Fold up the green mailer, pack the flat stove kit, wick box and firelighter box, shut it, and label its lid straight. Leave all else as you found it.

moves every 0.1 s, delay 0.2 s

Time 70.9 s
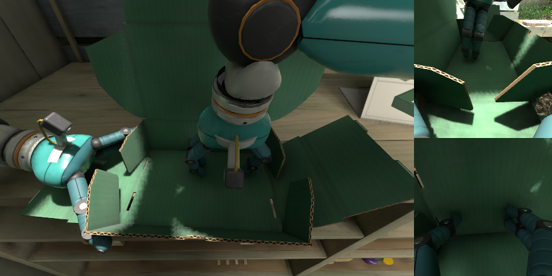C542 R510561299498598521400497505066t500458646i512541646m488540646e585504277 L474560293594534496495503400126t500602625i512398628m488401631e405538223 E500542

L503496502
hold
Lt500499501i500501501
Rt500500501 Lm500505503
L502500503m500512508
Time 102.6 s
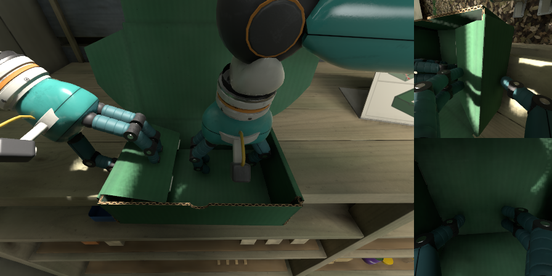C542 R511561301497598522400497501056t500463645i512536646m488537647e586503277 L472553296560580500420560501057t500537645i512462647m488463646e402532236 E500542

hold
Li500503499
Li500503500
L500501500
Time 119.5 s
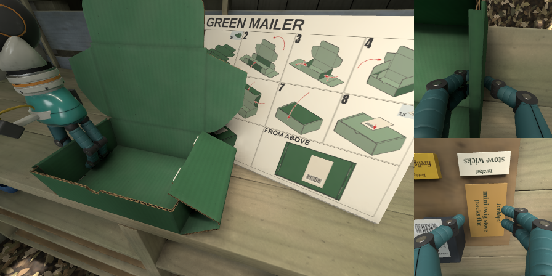C535 R657535312501600499403501522056t500463645i512537647m488537647e640450245 L435563312507600498403507523003t500508642i512487645m488487645e396505248 E489535

hold
hold
hold
hold
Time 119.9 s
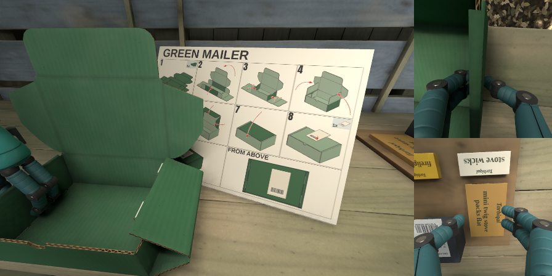C531 R643537334501600500400501508056t500463645i512537647m488537647e636452264 L423564301507600499401507508003t500508642i512487645m488487645e394507231 E480530

hold
R486498492500496503500
R472496483501492506500
R463494476501489508500
R457494474501488509500
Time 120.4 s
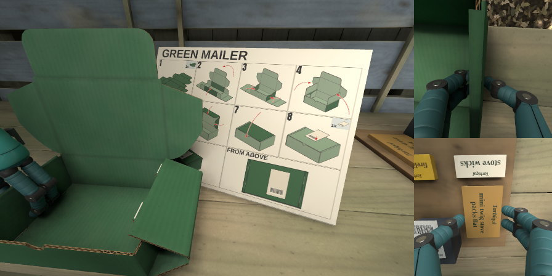C530 R639536332498600500400498503056t500463645i512537647m488537647e635451264 L423564301507600499401507508003t500508642i512487645m488487645e394507231 E480530

R455494474501487510500
R455494473500487510500
R455494473500487510500
R454495474501488510500
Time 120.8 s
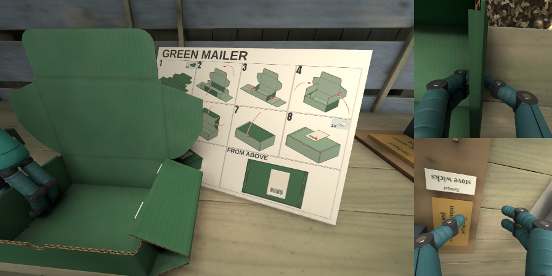C530 R620534321486599500402486485056t500463645i512537647m488537647e633438258 L423564301507600499401507508003t500508642i512487645m488487645e394507231 E480530

R453496476500491510500
R452499478499496510500
R450502483498502509500
R449505486496506509500
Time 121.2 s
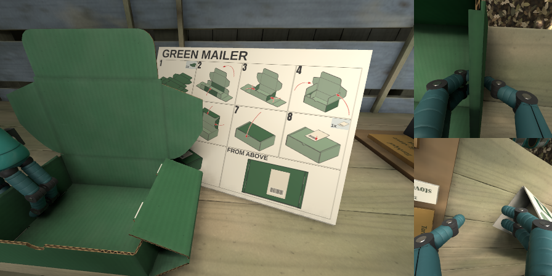C530 R600532310472596497408473471056t500463645i512537647m488537647e631431254 L423564301507600499401507508003t500508642i512487645m488487645e394507231 E480530

R449506487495509509500
R449507488495511508500
R449507488495512508500 Li500511497
R448507489495512508500
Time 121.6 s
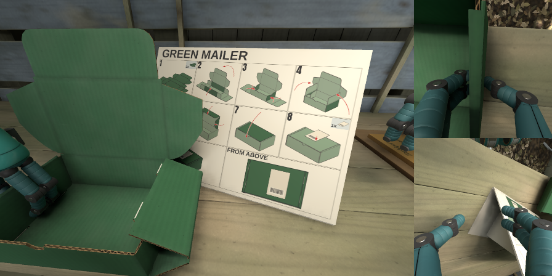C530 R578534304460592496410460482056t500463645i512537647m488537647e632434256 L423564301507600499401507508003t500508642i512487645m488487645e394507231 E480530

R448507489495512508500
R448508489495511509500
R448509490497509511500
R448510492499508514500
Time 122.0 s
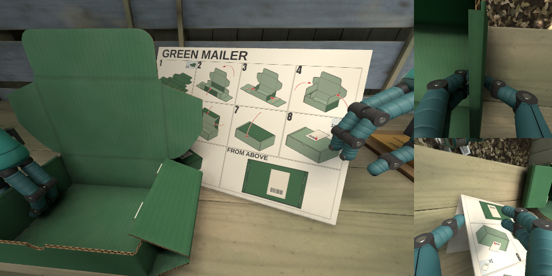C530 R555537299449586498414449500056t500463645i512537647m488537647e635444262 L423564301507600499401507508004t500508642i512487646m488487645e394507231 E480530

R449511494501505517500
R449512495503502519500
R449513496504501520500
R450514497505501520500
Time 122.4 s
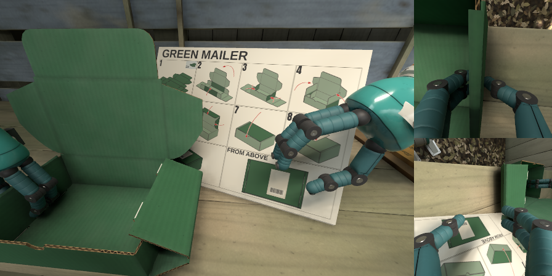C530 R532541296432573502427432508056t500463645i512537647m488537647e636465269 L423564301507600499401507508004t500508642i512487646m488487645e394507231 E480530

R453515498505501517500
R456515499503501513500
R462516501502501508500
R470515502
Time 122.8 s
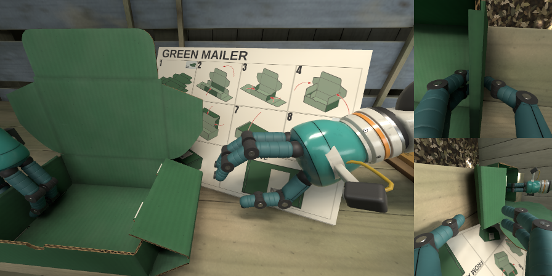C530 R511547295415552507448415504056t500463645i512537647m488537647e631492272 L423564301507600499401507508004t500508642i512487646m488487645e394507231 E480530

R484509501
R495503501
hold
hold
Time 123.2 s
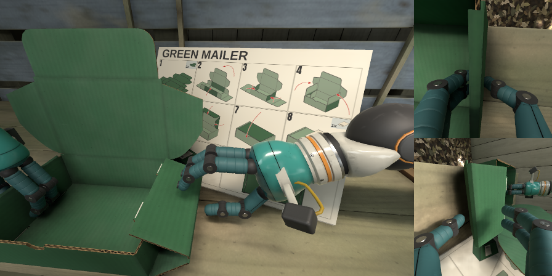C530 R500551296413548508452412503056t500463645i512537647m488537647e622509272 L423564301507600499401507508004t500508642i512487646m488487645e394507231 E480530

R491502500
R481504500500500499500
R477502501499499495500
R478500502499500491500
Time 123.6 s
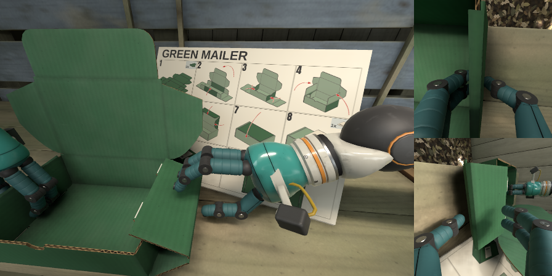C530 R497552296413548508452412503056t500463645i512537647m488537647e621510272 L423564301507600499401507508004t500508642i512487646m488487645e394507231 E480530

R477500502499500487500
R477503501499500484500
R479506502499500482500
R483509502499500482500t500501500
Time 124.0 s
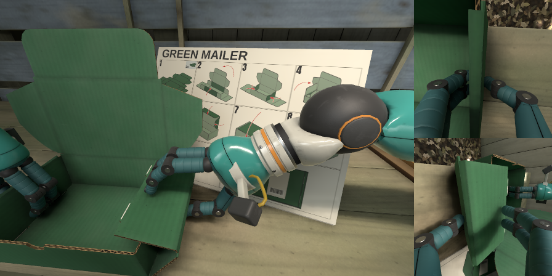C530 R488553296421561507440420504057t500462645i512537647m488537647e609518277 L423564301507600499401507508004t500508642i512487646m488487645e394507231 E480530

R487510501499500485500
R491510500499500488500i500499499m500499500
R496507500499500492500
Rt500505499i500495499m500495499
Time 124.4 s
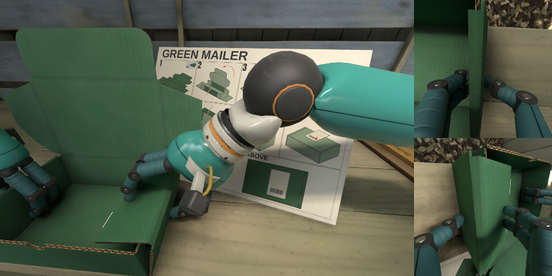C530 R481557297437577506423437505059t500462645i512539647m488538647e594519287 L423564301507600499401507508004t500508642i512487646m488487645e394507231 E480530

Rt500506499i500494499m500494499
hold
Ri500495500
hold
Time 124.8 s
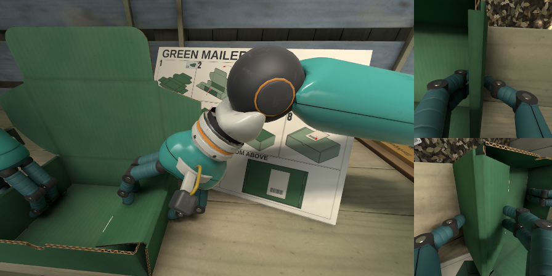C530 R481557297441580506420440506056t500464645i512538646m488537646e590519289 L423564301507600499401507508004t500508642i512487646m488487645e394507231 E480530

hold
hold
R499505500499500492500
R497508501498500485500
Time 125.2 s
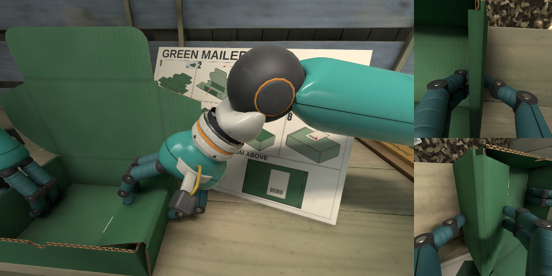C530 R481557297441580506420441506056t500464645i512537646m488537646e590519289 L423564301507600499401507508004t500508642i512487646m488487645e394507231 E480530

R496508501498500483500t500505500i500495500m500495500
R497508500499500483500t500505500i500496500m500496500
R499508499499500483500i500496500m500496500 Li500512496
R499507500498500484500t500505500i500495500m500496500
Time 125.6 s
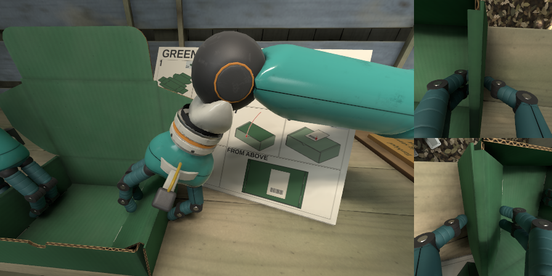C530 R480560297458591504410458507047t500468645i512533646m488532646e581516294 L423564301507600499401507508004t500508642i512487646m488487645e394507231 E480530

R500506500498500486500t500506499i500495499m500495499
R501505500499500488500t500506499i500494499m500494499
R502504500500500492500t500507499i500494499m500494500
R502503500500500496500t500507499i500494499m500494500
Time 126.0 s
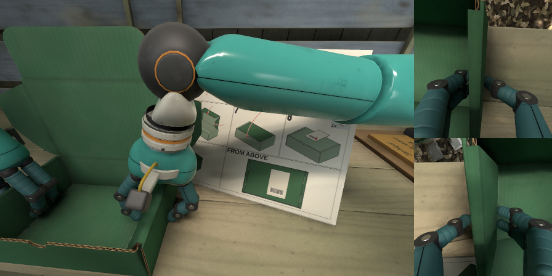C530 R481563297479598502403479508037t500474644i512528646m488527645e568513298 L423564301507600499401507508004t500508642i512487646m488487645e394507231 E480530

R503501500500500502500t500507498i500493499m500494499
R504500499500500507500t500508498i500493499m500493499
R506500499501500511500t500508498i500493499m500493499
R506499499501500514500t500508498i500494499m500493499
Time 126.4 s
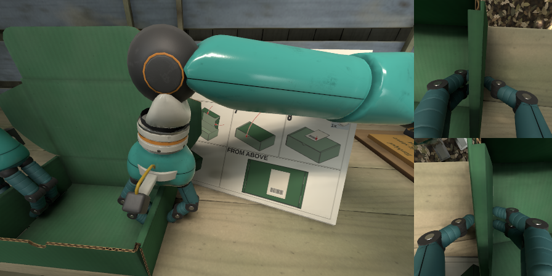C530 R482564297482598502402482508024t500480643i512521645m488521645e566512298 L423564301507600499401507508003t500508642i512487646m488487645e394507231 E480530

R506499500501500515500t500508498i500493498m500493498
R506500500501500514500t500508498i500493498m500493498
R505501500501500512500t500508498i500491498m500491497
R504500500501500509500t500507498i500490498m500489497
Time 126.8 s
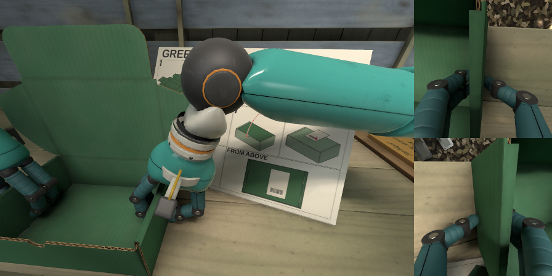C530 R484564297463593503408463507014t500486642i512517645m488517645e578516295 L423564301507600499401507508004t500508642i512487646m488487645e394507231 E480530

R502500500t500508498i500488497m500488497
R500500500500500497500t500509497i500488496m500487496
R498502500499500490500t500510496i500487495m500487495
R497502500498500484500t500512495i500487495m500487495
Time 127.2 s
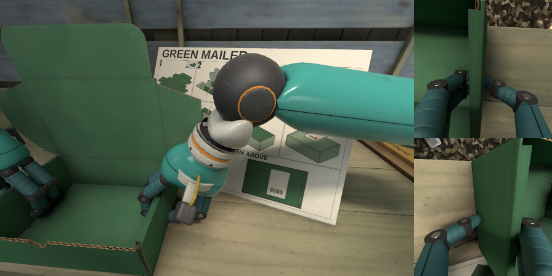C530 R485564297454589505412454507009t500488643i512515645m488515645e586518291 L423564301507600499401507508004t500507642i512487646m488487645e394507231 E480530

R497502500498500481500t500513495m500487495 Lt500481488i500513494
R497502500499500481500t500514494i500488496
R498503500499500482500t500516493i500488496m500487495
R498503500498500484500t500517492i500488496
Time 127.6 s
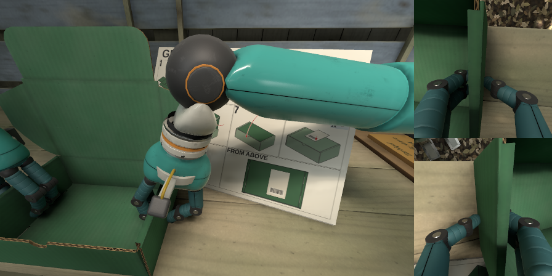C530 R484565297475597502403475507006t500488643i512512644m488512644e575515296 L423564301507600499401507508003t500508642i512487646m488487645e394507231 E480530

R498503500499500490500t500518491m500488495
Rt500518491i500487495m500486495
hold
hold
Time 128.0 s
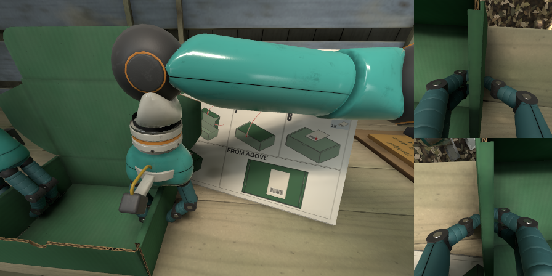C530 R484565297494600501401494508004t500489643i512510644m488510644e562511299 L423564301507600499401507508003t500508642i512487645m488487645e394507231 E480530

Rt500510495i500493497m500493497
Rt500501500i500500501m500500499
Rt500499500i500502500m500502500
Rt500498500i500503500m500503500
Rt500497499i500504499m500504500
R500501500t500492501i500508501m500508501
Rt500490501i500508501m500508501
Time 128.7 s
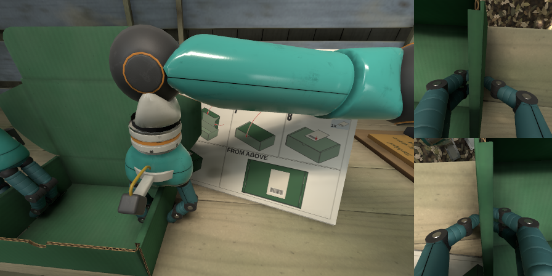C530 R484565297494600501401494508008t500487644i512512645m488512644e562511299 L423564301507600499401507508003t500508642i512487645m488487645e394507231 E480530

Rt500492502i500507502m500506502
Rm500504501
hold
R501494500500500503500
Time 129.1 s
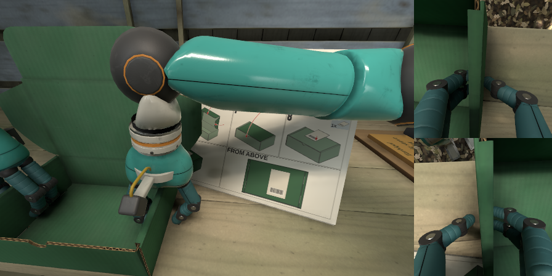C530 R484565297494600501401493508025t500478645i512520646m488520645e562511299 L423564301507600499401507508003t500508642i512487645m488487645e394507231 E480530

R502482500501500508500i500501500
R503472500501500513500
R504467499501500517500
R506468499501500515500
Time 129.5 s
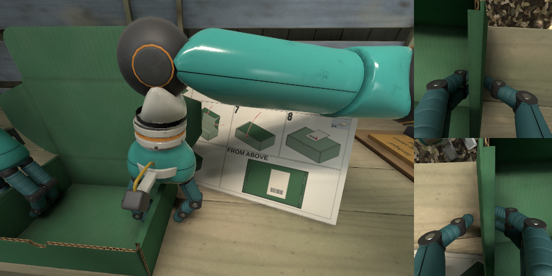C530 R484562297488599502401488508029t500476645i512522647m488522646e565511299 L423564301507600499401507508003t500508642i512487645m488487645e394507231 E480530

R508472499501500510500
R510483499500500505500
R511498499
R509510500
